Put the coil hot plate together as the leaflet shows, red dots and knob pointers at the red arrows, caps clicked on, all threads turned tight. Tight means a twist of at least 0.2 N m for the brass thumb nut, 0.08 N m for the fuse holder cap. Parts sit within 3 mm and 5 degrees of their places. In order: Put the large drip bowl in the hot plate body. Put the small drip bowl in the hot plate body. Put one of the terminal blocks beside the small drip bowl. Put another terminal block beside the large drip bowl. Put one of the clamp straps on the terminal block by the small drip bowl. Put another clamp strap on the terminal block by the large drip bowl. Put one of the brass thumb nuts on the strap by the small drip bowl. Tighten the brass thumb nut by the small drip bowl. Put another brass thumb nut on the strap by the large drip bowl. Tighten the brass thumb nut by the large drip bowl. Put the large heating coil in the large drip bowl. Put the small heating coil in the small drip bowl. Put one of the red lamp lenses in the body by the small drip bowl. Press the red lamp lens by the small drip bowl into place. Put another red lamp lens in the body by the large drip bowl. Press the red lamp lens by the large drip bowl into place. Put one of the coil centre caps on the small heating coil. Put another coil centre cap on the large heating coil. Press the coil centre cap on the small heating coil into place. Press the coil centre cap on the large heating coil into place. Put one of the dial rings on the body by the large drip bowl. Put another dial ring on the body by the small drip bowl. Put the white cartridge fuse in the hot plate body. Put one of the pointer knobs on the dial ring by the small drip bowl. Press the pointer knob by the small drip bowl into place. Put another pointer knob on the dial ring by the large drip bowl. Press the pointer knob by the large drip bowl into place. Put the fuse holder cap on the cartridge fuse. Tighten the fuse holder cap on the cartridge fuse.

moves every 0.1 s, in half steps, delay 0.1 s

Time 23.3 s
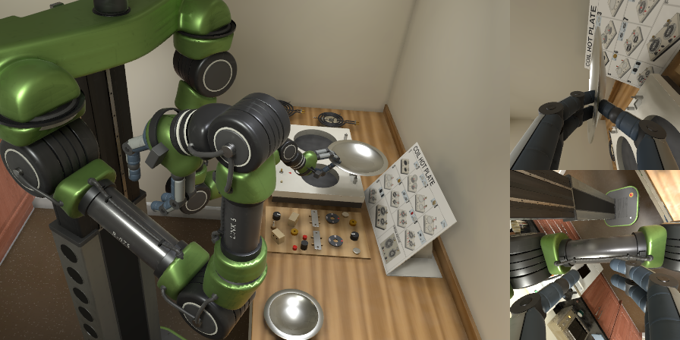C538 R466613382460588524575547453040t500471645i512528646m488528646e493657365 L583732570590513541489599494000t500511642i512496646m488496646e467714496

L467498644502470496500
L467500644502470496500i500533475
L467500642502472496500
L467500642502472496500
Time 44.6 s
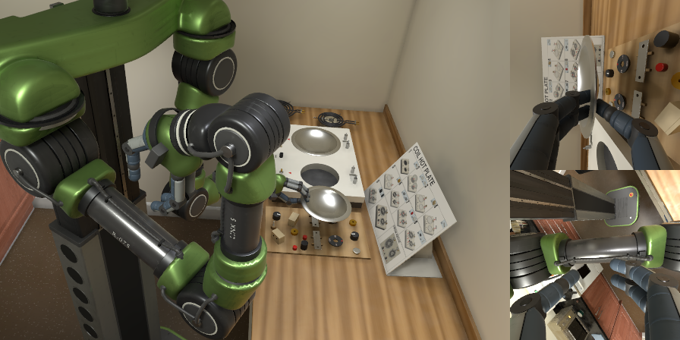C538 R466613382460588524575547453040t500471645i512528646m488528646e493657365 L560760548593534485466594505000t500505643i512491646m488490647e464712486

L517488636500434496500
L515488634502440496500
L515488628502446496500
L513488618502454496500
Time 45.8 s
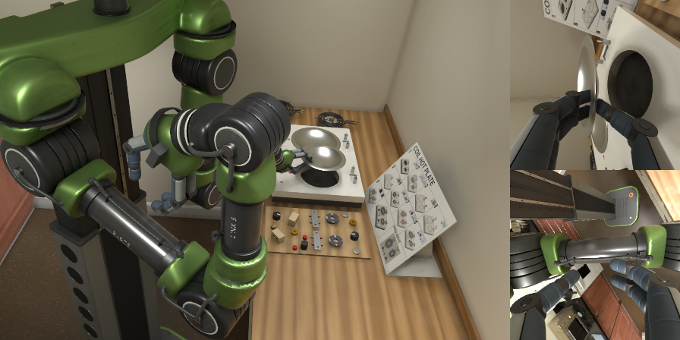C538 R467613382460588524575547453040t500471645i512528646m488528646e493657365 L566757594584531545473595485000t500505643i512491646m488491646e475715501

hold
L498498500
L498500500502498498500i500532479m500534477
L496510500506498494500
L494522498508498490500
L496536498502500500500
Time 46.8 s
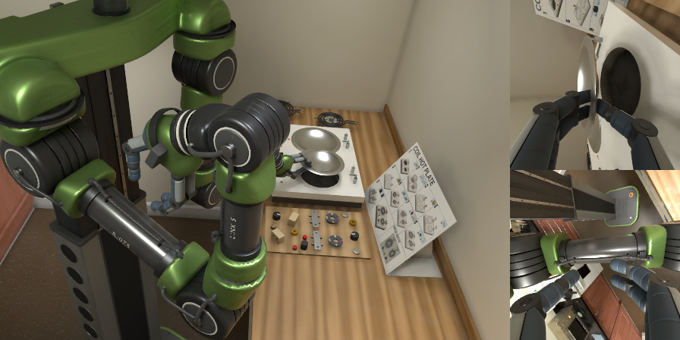C538 R466613382460588524575547453040t500471645i512528646m488528646e493657365 L566765595581536545468593483000t500505643i512491646m488491646e477715504

L504538504482500530500t500470481
L502526504486500524500
L500518502490500516500
hold
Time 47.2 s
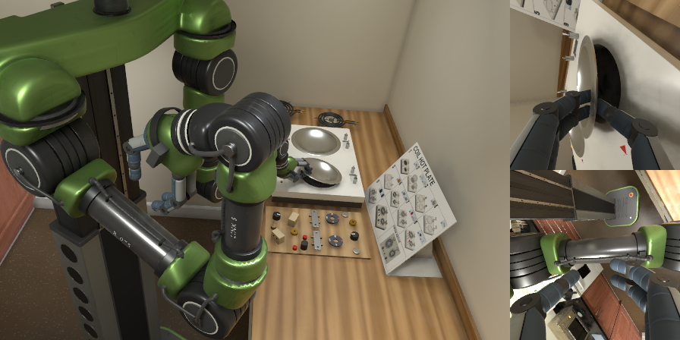C538 R467613382460588524575547453040t500471645i512528646m488528646e493657365 L567771595575552542455586475000t500506644i512491646m488491646e481715509

L498504500498500504500
hold
hold
hold
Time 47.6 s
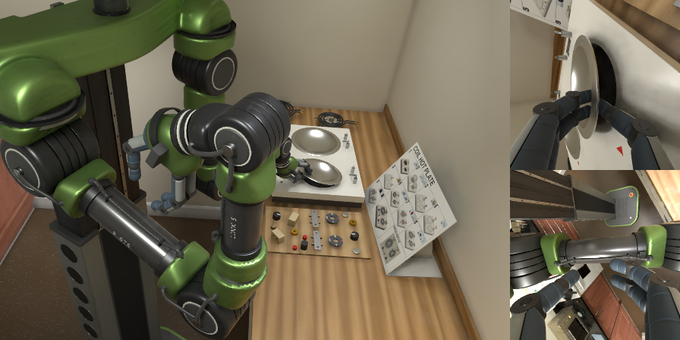C538 R467613382460588524575547453040t500471645i512528646m488528646e493657365 L567773595573556540451583473000t500506644i512491646m488491646e482714510

Lt500484492i500518491m500518491
Lt500499500i500501500m500501500
Lt500501500i500499500m500499500
Lt500502500i500497500m500498500
Lt500503499i500497499m500497499
Lt500509500i500493500m500492500
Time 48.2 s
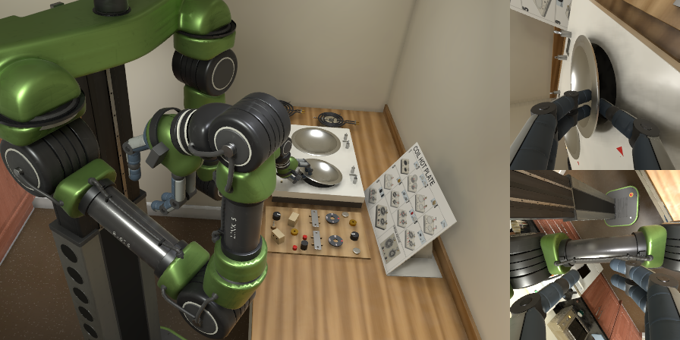C538 R467613382460588524575547453040t500471645i512528646m488528646e493657365 L567772595573556540451583473005t500510645i512488646m488488647e482714510

Lt500512500i500493500m500492500
Lt500511500m500495500
Lt500508500
Lt500505501
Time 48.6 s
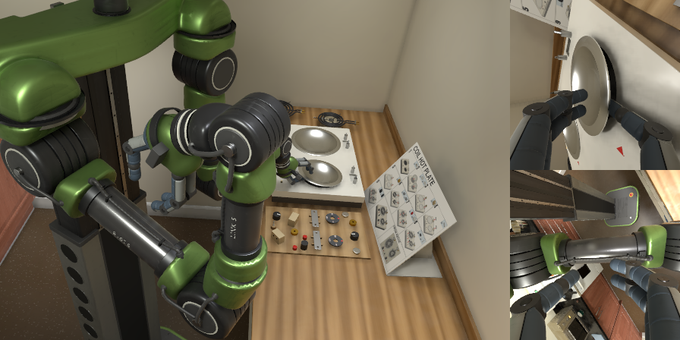C538 R467613382460588524575547453040t500471645i512528646m488528646e493657365 L567772595573555541451583473025t500523645i512481646m488481646e482714510

L492500496t500503501
L482500490498500502500t500502501
L470502482t500501501
L458500476t500501501
L452500474t500500501
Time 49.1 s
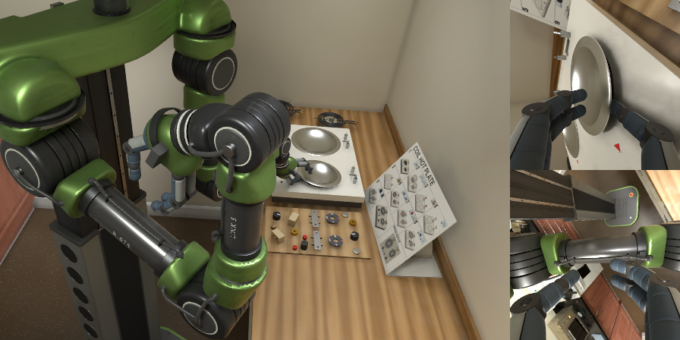C538 R467613382460588524575547453040t500471645i512528646m488528646e493657365 L565772594572556540451583473024t500522645i512481646m488481646e480715508

L452496474
L460490478
L472482484t500500501
L482480490t500499500
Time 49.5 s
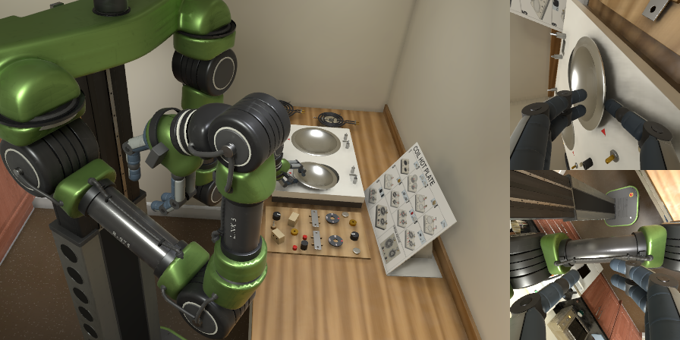C538 R466613382460588524575547453040t500471645i512528646m488528646e493657365 L558772590572557540450582473024t500522646i512481646m488481646e476715503

Lt500498499
hold
hold
hold
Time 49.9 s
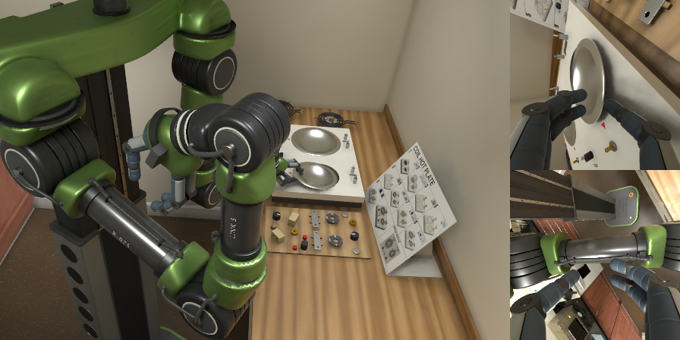C538 R467613382460588524575547453040t500471645i512528646m488528646e493657365 L556770589572557540450582473022t500520645i512481646m488481646e475715502

L498488502
L498480504500500498500
L508478508
L516488512
L518500512
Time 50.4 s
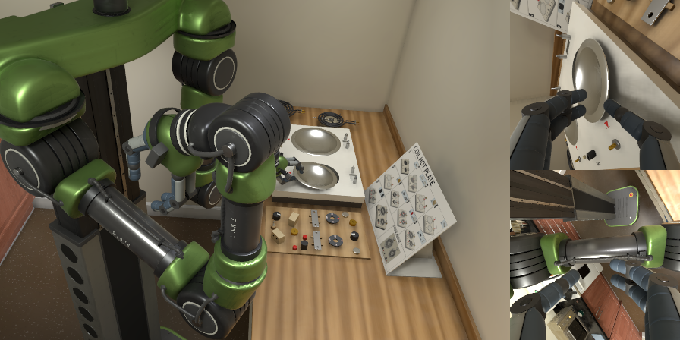C538 R466613382460588524575547453040t500471645i512528646m488528646e493657365 L557767590572556540451583473022t500520645i512481646m488481646e476715502

L514512510
L516518510
L520520512
L526522516
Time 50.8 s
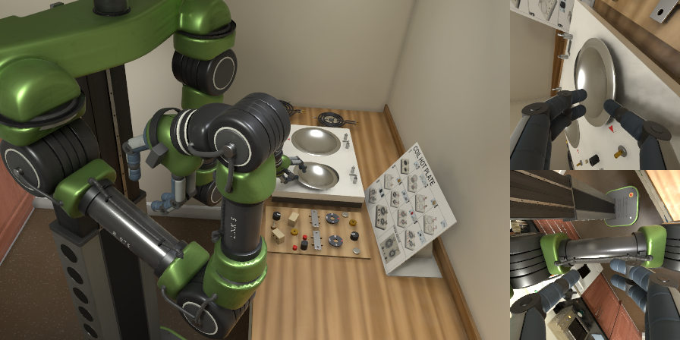C538 R467613382460588524575547453040t500471645i512528646m488528646e493657365 L560769592573556540451583473022t500520645i512481646m488481646e478715505

L528520518
L524510516t500505502
L512500508t500507503
L494492498t500510504
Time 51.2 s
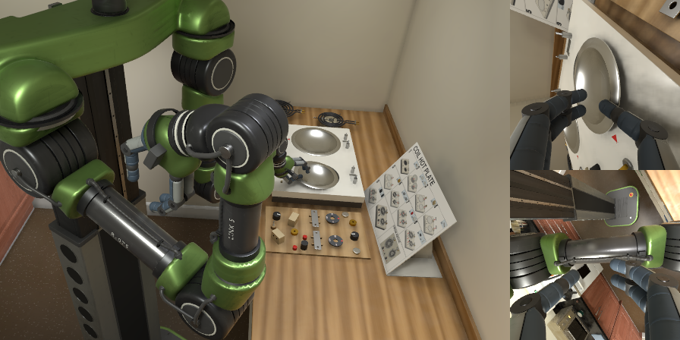C538 R466613381460588524575547453040t500471645i512528646m488528646e493657365 L564770594572556540451583473016t500514643i512481646m488481646e480715509

L478488488t500510503
L474488486t500509502
hold
hold
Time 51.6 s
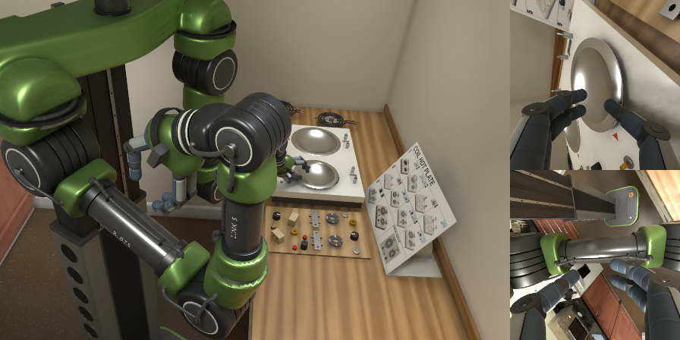C538 R467613382460588524575547453040t500471645i512528646m488528646e493657365 L562769593572556540451583473023t500521646i512481646m488481646e479715506

hold
Lt500501501
Lt500497499
L492498498t500495499
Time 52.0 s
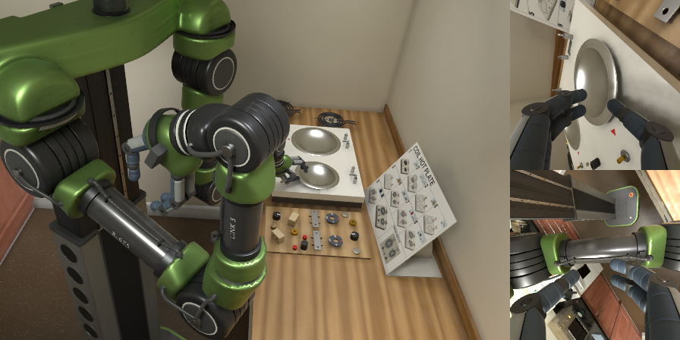C538 R466613382460588524575547453040t500471645i512528646m488528646e493657365 L561769592573556540451583473027t500525647i512481646m488481646e478715505

L480496494502502500500
L480494494
L494494500
L508500506
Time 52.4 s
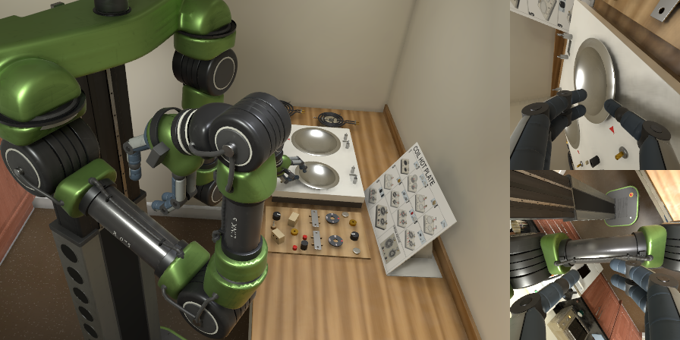C538 R467613382460588524575547453040t500471645i512528646m488528646e493657365 L559768591573556540451583474023t500521646i512481646m488481646e477715504

L512510508
L512518508
L512518508
L514516510
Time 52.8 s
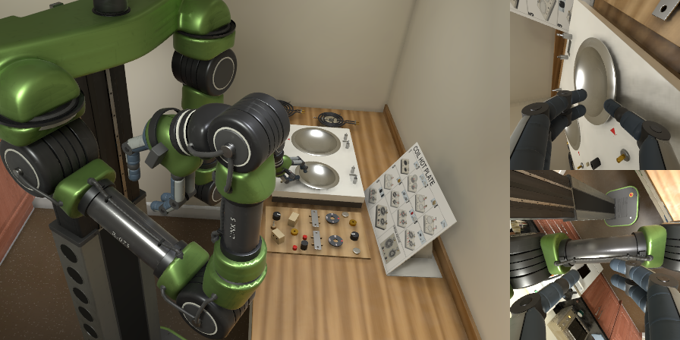C538 R467613382460588524575547453040t500471645i512528646m488528646e493657365 L561770592573556540451583474022t500520646i512481646m488481646e478715506

L518514512
L518510512t500503501
L514500508t500505501
L500492502t500507502
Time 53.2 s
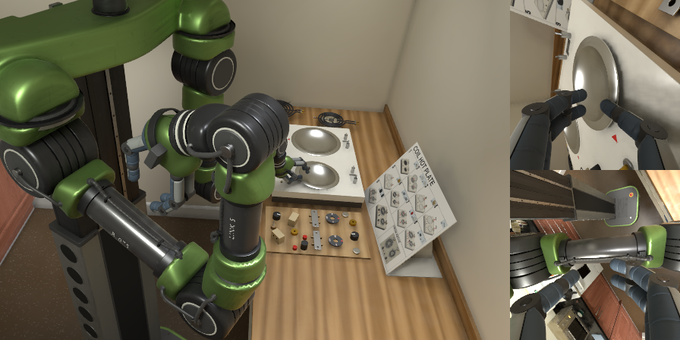C538 R466613381460588524575547453040t500471645i512528646m488528646e493657365 L564771594573556540451583474017t500515644i512481646m488481646e480715509

L482486490t500508502
L472486486t500507502
L474488486
Lt500504501
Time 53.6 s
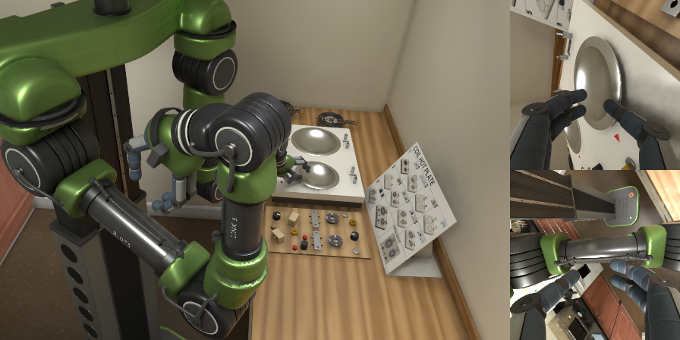C538 R467613382460588524575547453040t500471645i512528646m488528646e493657365 L562769593573556540451583474024t500521646i512481646m488481646e479715506

Lt500501500
Lt500497499
hold
Lt500502499i500495500m500495500
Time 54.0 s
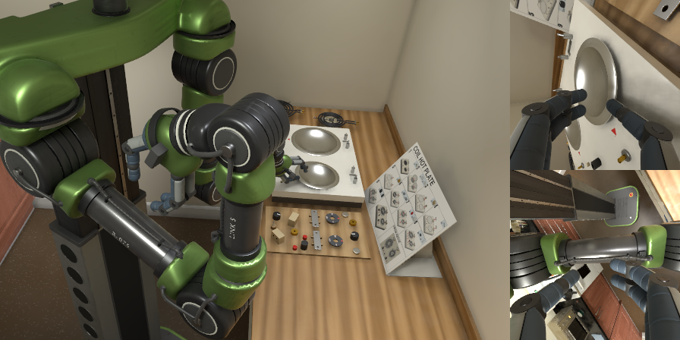C538 R466613382460588524575547453040t500471645i512528646m488528646e493657365 L561769592573556540451583474024t500522646i512481646m488481646e478715506

L500498500496510508500t500506500i500493500m500493500
L504496500492522518500t500505500
L508494500486542534500
L512494500482560552500t500501500
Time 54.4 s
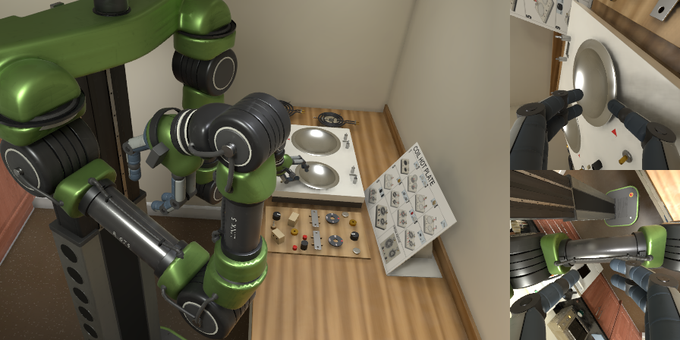C538 R466613382460588524575547453040t500471645i512528646m488528646e493657365 L561769592572560534445580475035t500526646i512475647m488475646e481715510

L516494500485576566500
L518494500489586578500
L518494498499588582500
L518492496507586580500
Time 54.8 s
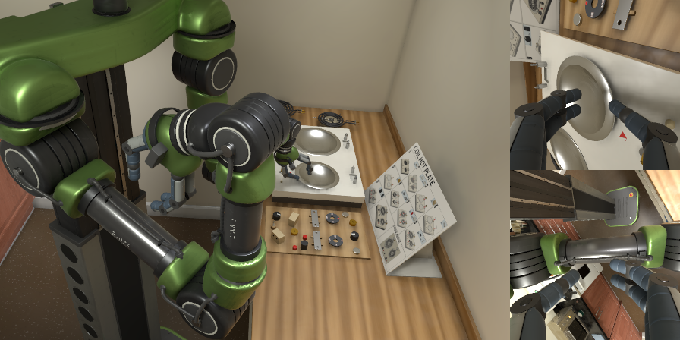C538 R467613382460588524575547453040t500471645i512528646m488528646e493657365 L564769591553585502415553500036t500527646i512474647m488474646e496710526

L516494492513578572500
L514496492517566560500
L510498494516550544500
L506500496514536530500
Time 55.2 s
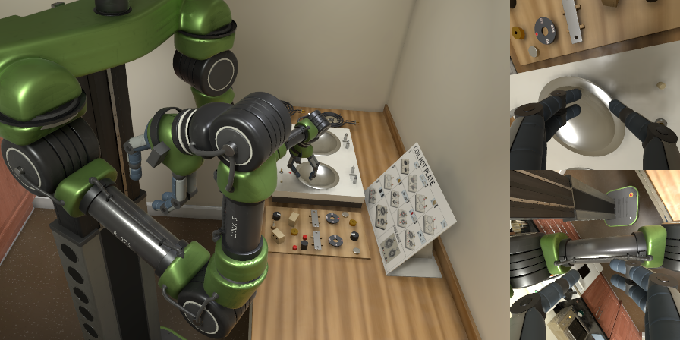C538 R467613382460588524575547453040t500471645i512528646m488528646e493657365 L565769590519598493409521536036t500527646i512474647m488474646e506706530

L500502498508522518500
L498500498
hold
hold
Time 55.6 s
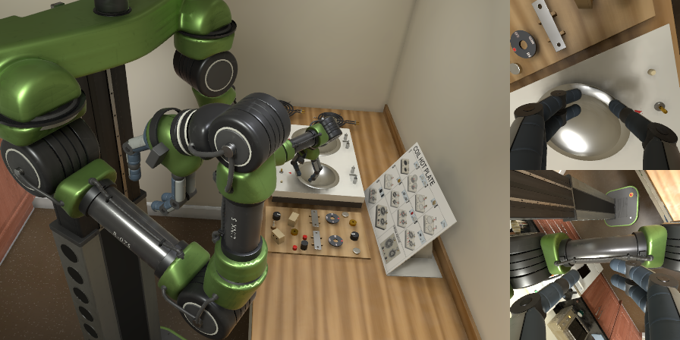C538 R467613382460588524575547453040t500471645i512528646m488528646e493657365 L566770590505600497414506551036t500527646i512474647m488474646e511704530

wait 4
L496498500
hold
hold
L496508498
L496518496502500500500
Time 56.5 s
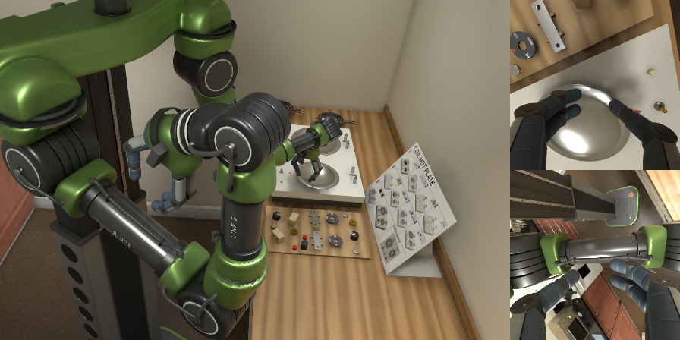C538 R467613382460588524575547453040t500471645i512528646m488528646e493657365 L566770590505600497414505551036t500527646i512474647m488474646e510705530

L500524498
L504522502
L510516506
L512512506
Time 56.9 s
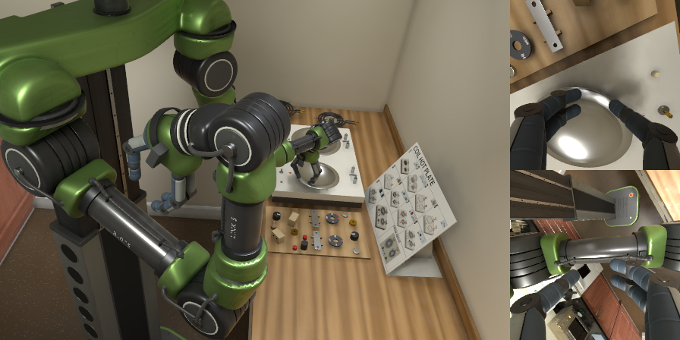C538 R467613382460588524575547453040t500471645i512528646m488528646e493657365 L566773590504600498414505551036t500527645i512474647m488474646e511704530

L512510506
L512508506
L508500506500500498500
L504494502
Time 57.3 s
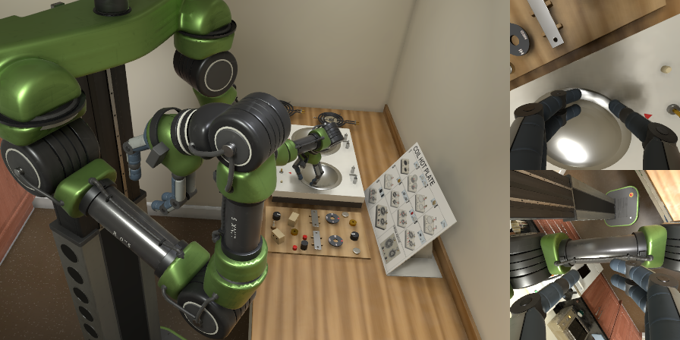C538 R467613382460588524575547453040t500471645i512528646m488528646e493657365 L569775591504600498414505551036t500527645i512474647m488474646e514702532

L500484500
L498478500
L496478498
hold
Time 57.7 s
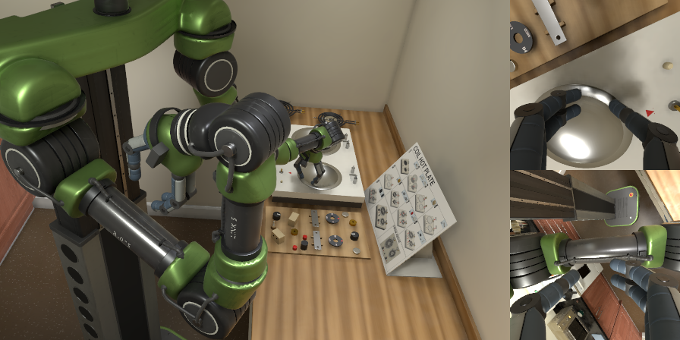C538 R467613382460588524575547453040t500471645i512528646m488528646e493657365 L569773591505600498414505551036t500527645i512474647m488474646e513703532

hold
hold
hold
L492488486
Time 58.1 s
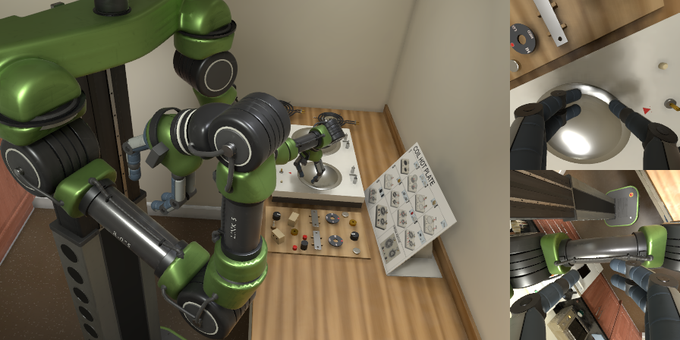C538 R467613382460588524575547453040t500471645i512528646m488528646e493657365 L569772591505600498414505551036t500527645i512474647m488474646e513703532

L484478464
L465478422498496498500
L449486382498492496500
L435500349498490492500
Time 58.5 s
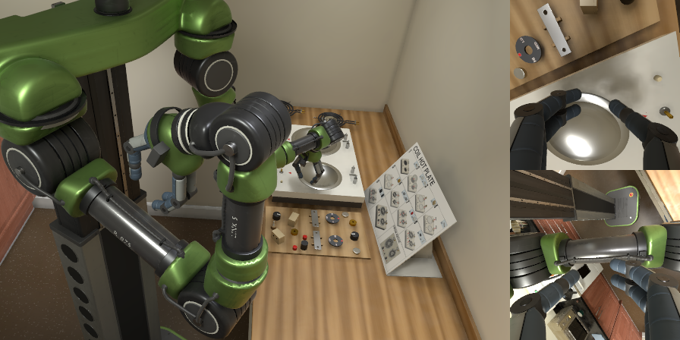C538 R467613382460588524575547453040t500471645i512528646m488528646e493657365 L567769584505600497414506551036t500527645i512474647m488474646e510705528

L431512335500492488500
L435524347500496488500
L443534371498498492500
L459542410496496500500
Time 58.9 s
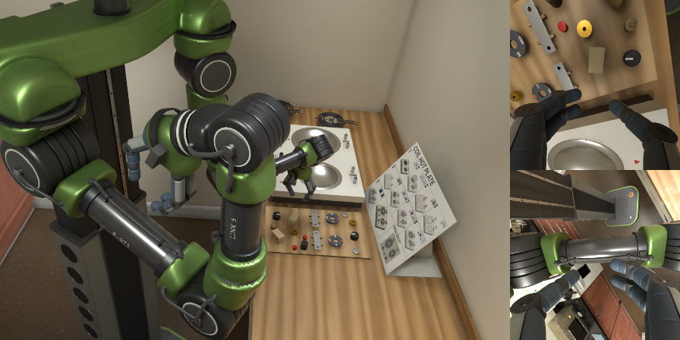C538 R466613381460588524575547453040t500471645i512528646m488528646e493657365 L556772557512599498413511547036t500527645i512474647m488474646e488714510

L476544446494496504500
L488532474494496506500
hold
hold
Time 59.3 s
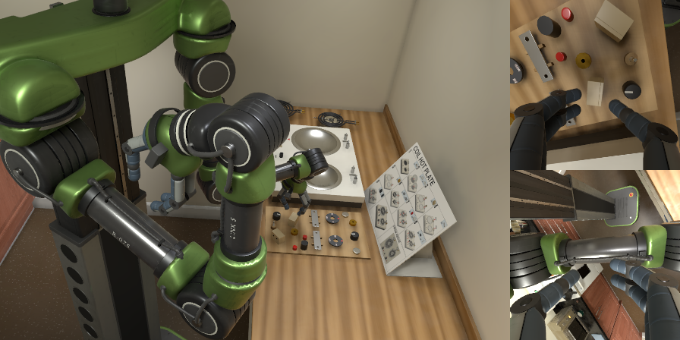C538 R466613382460588524575547453040t500471645i512528646m488528646e493657365 L553778550510599496411510545036t500527645i512474647m488474646e485714508

hold
hold
L500514500
L504530502
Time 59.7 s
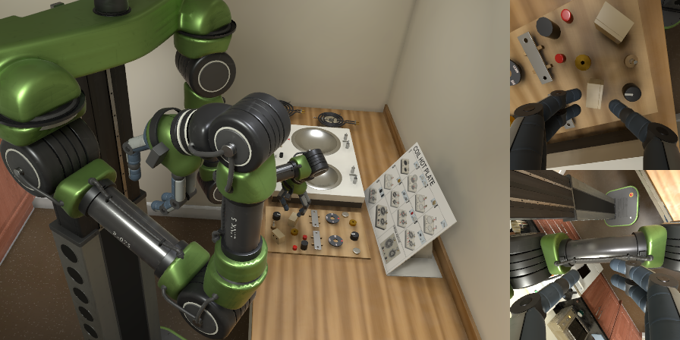C538 R466613382460588524575547453040t500471645i512528646m488528646e493657365 L553779550509599495411510545036t500527645i512474647m488474646e486714508

L506542504
L506544504500500498500
L504538502
L500530500
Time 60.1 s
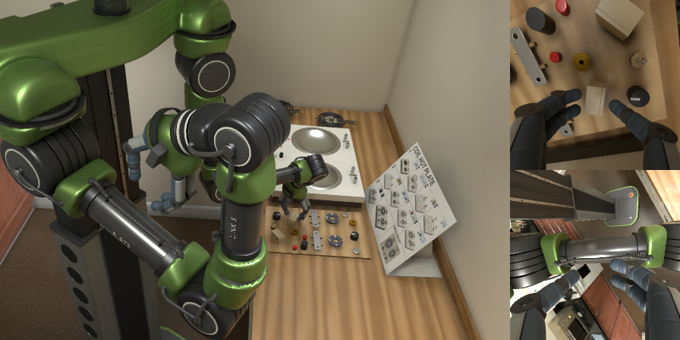C538 R467613382460588524575547453040t500471645i512528646m488528646e493657365 L554785551509599495411511545036t500527645i512474647m488474646e487714509

L498520500
L498512500
hold
hold
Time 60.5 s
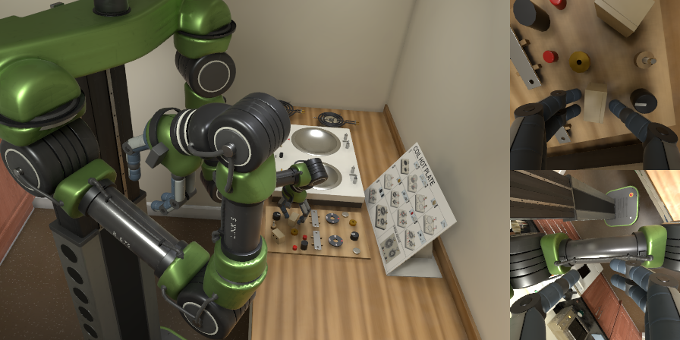C538 R466613382460588524575547453040t500471645i512528646m488528646e493657365 L554788551510599495411511545036t500527645i512474647m488474646e488714509

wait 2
Lt500495500i500505500m500505500
hold
Lt500495500i500505500
Lt500495500i500505500m500505500
